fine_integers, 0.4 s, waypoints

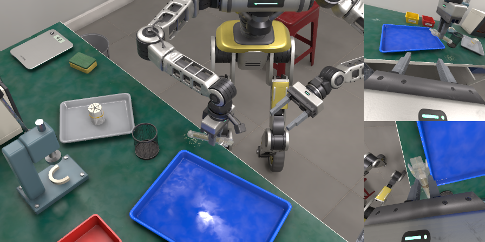R 506 -168 881, -4 -6 -100, 82 -57 0, 20. L 444 40 905, 54 -77 -34, -82 -57 0, 66. Camera 1368 -216 1936, -66 -4 -75, -3 100 -3
50623,-16772,88137,27443,14458,-985,2022,44355,4041,90472,19623,-10209,13763,6631

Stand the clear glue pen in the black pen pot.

48022,-27398,96622,29153,14867,6202,1670,44346,4040,90495,19639,-10190,13763,6631
